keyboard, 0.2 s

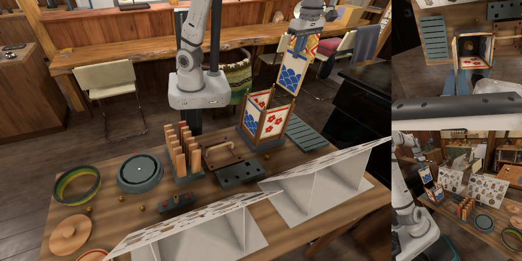R 378 280 735, 1 100 0, -94 1 -35, 3. Base. Camera 693, -1 67 74, 100 2 0

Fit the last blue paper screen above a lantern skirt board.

> a5 f6 w3 e2 x3
